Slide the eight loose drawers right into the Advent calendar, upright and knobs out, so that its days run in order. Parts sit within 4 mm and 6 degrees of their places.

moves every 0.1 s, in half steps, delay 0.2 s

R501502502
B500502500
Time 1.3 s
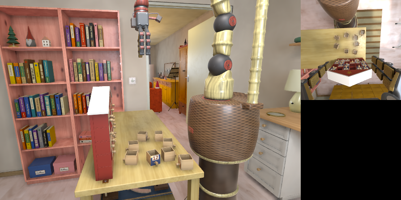C511 R494488443500600499519499402132e589392480

B499506500
R504500501 B499512500
B498519500
B498525500
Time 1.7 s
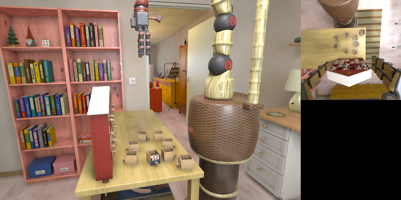C511 R494488442501600499519499402132e589392479

R503502497 B497531500
B497536500
B497541500
B496545500
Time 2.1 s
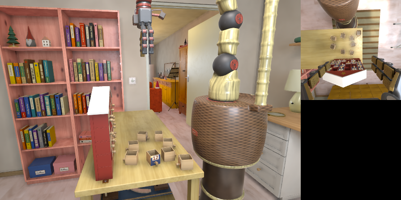C511 R498488431500600499519499402132e592392469

B495549500
B495553500
B495556500
B495558500
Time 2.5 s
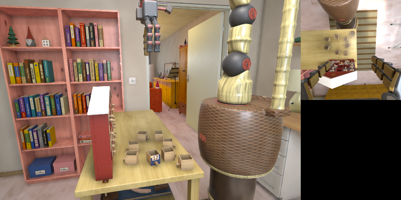C511 R503488412501600499519499402132e597392451

B495559500
B495560500
B495560500
B495559500
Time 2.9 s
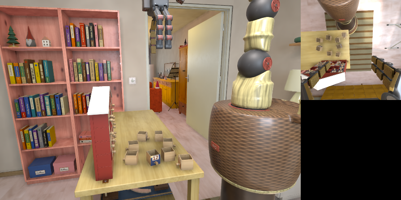C511 R510488387500600499519499402132e603392427

B495558501
B495556501
B495553500
B495550500
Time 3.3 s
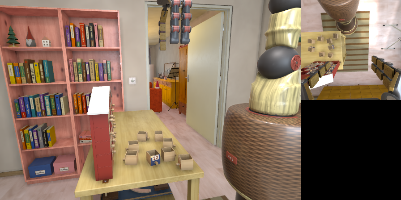C511 R517488363500600499519499402132e610392403

B496546500
B496541500
B497537500
B497532500
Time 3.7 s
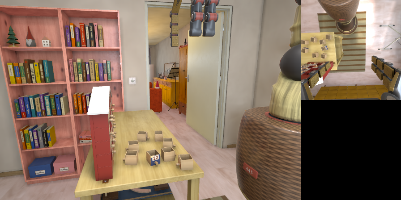C511 R523488342500600499519499402132e616392382

B498526500
B498519500
B499513500
B499507500
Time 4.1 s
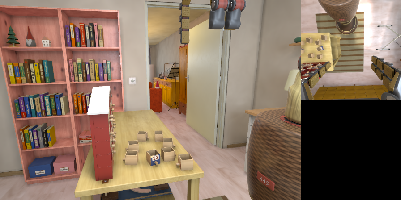C511 R526488330500600500519499402132e620392368

hold
hold
hold
hold
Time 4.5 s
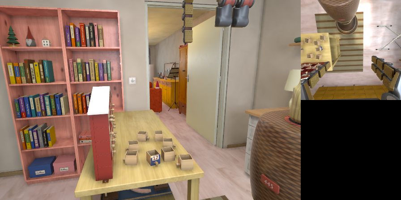C511 R527488328500600499519499402132e621392365

hold
R504504501
R503510505e496510499
R501520504e496520499
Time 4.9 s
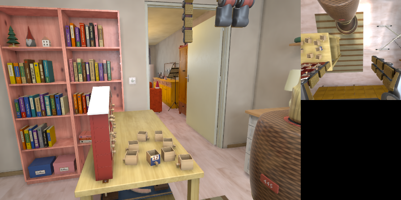C511 R527488328500600499519499402132e621392365

R501530504e494530499
R501538502e494536499
R503546503e494542499
R503554503e494544499
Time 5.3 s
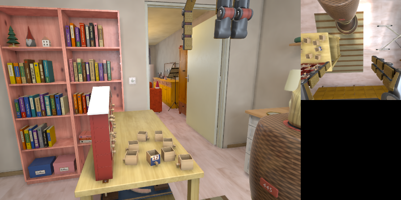C511 R527493328500600499519499402132e621396365

R503552503e494544499
R501544502e494542499
R501540502e496542499
R501542502e496542499
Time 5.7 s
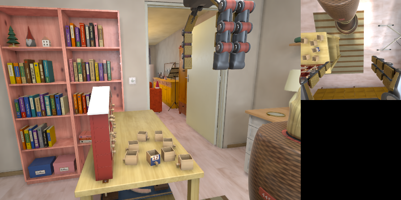C511 R527503328501600499519499402132e621405364

R503542503e496542499
R501542502e496542499
R501540502e496542499
R501542504e496542499
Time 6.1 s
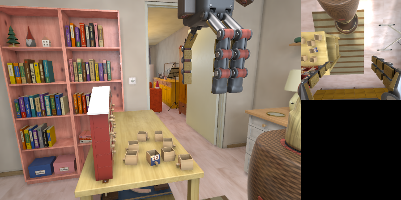C511 R527512328500600499519499402132e621414364

R503540505e496542499
R503544503e496542499
R501542502e496542499
R501542502e496542499
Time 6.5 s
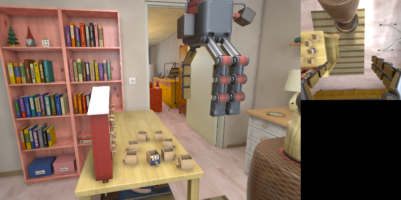C511 R527521328500600499519499402132e621423365

R501542502e496542499
R501542502e496542499
R501544502e496542499
R503542503e496542499
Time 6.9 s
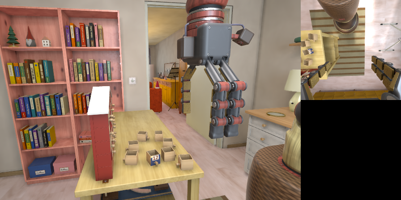C511 R527530328500600499519499402132e621432364

R503542503e496542499
R501542502e496542499
R501542502e496542499
R501540502e496542499
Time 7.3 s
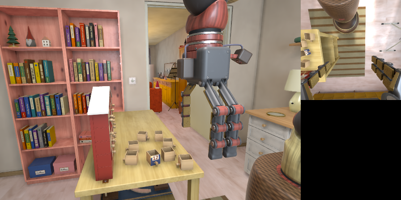C511 R527539328500600499519499402132e621441365

R501532502e498540500
R501524502e498534500
R501514502e498518500
hold
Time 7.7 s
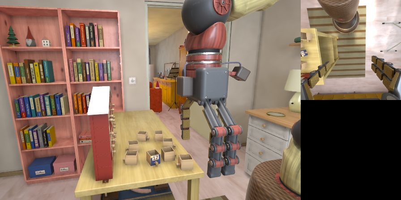C511 R527547328501600499519499402132e621450365

hold
hold
hold
hold
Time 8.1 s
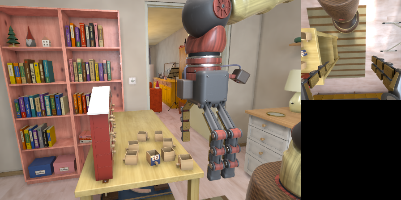C511 R527547328500600499519499402132e621452365

R500504516500500500460
R497510536500500500460
R494516568500500502460
R491524595500502502500
R489528613501504504460
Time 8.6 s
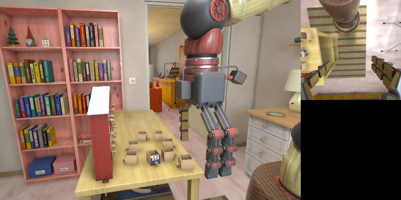C511 R526548331500600499519499402132e621452365

R487530620504504509460
R486530624505506514460
R486530626504510516467
R486530626504510517500
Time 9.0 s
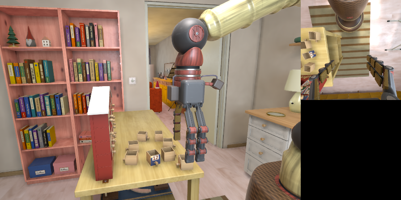C511 R524554353497600499517500401103e624452369

R486532626503510519500
R486530626503512519500
R486532624503512519500
R484530624505512520500
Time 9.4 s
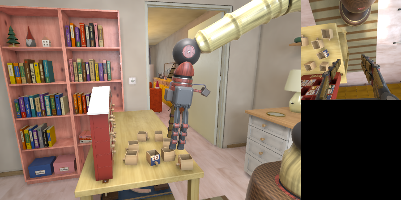C511 R520560380485599501510502400070e627453371

R484530624505512520500
R486530624503510519500
R486530624502510519500
R486532624502512519500
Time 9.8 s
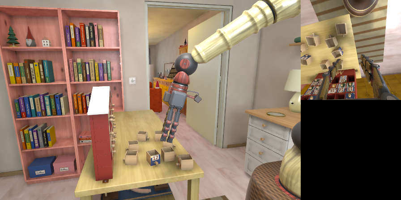C511 R516566407472596504500504400070e624454375

R484530624503512521500
R486532624501510521500
R486530624502510519500
R487532622502510517500
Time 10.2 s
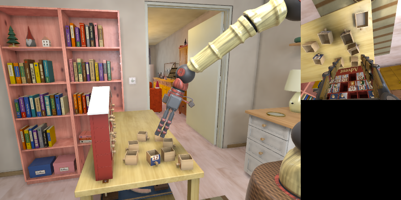C511 R513572433459591506492503400070e617457382

R485530622502510517500
R485530622501508515500
R483532619501506513500
R483534605
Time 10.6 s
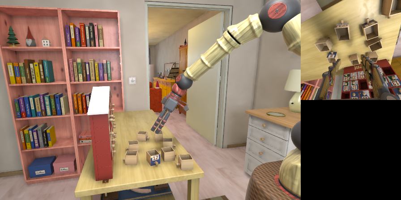C511 R509579460448585509485501401070e609463395

R484534583501502504500
R486530550
R490526524
R494516507
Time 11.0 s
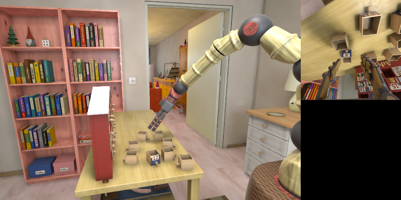C511 R506586483444582509483499401070e602472410

R498508501
hold
hold
hold
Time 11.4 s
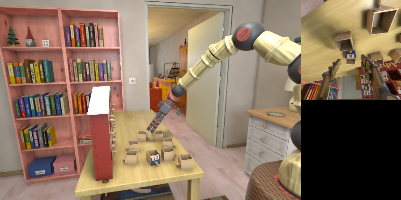C511 R504589486444582510482500402070e599475414

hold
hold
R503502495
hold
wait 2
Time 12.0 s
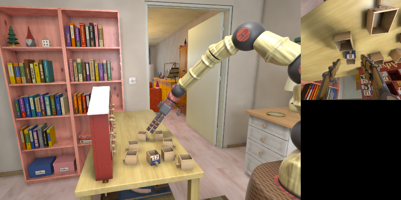C511 R504590486444582510482500402070e599475414

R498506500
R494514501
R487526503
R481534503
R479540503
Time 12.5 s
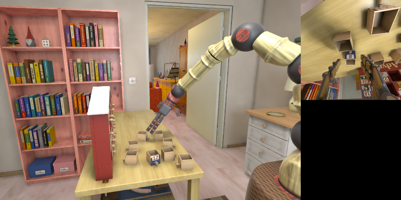C511 R503591486444582510482500402070e598475414

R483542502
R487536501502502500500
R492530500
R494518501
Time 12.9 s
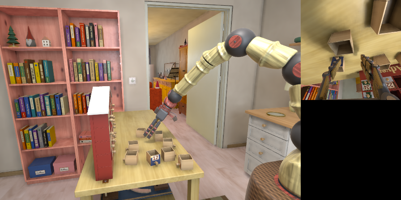C511 R498599487444582510482500402070e594481418

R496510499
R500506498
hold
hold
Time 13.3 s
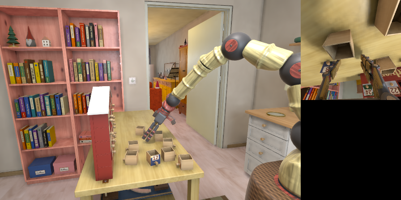C511 R496604488444582511482500402070e591483419

hold
R502488499
R501472502
R506450518
R512436536
